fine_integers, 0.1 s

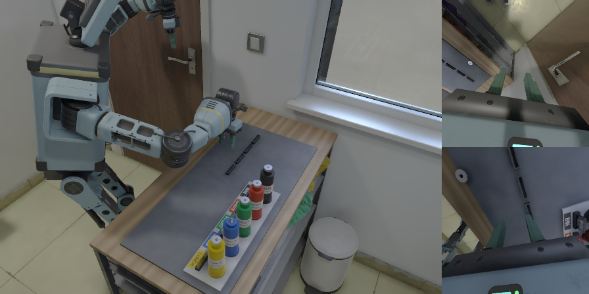R 534 -196 119, 0 0 -100, 62 -78 0, 42. L 404 267 358, 8 -1 -100, 17 99 0, 39. Base. Camera 242 -1277 1025, 18 75 -64, 97 -24 0
53398,-19591,11862,29636,10356,-87,4174,40382,26732,35839,2620,30451,-73,3897,0,0,0

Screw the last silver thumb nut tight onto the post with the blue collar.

53899,-14863,10274,29520,10767,-48,4174,40375,26727,35834,2621,30451,-82,3897,-2,1,3
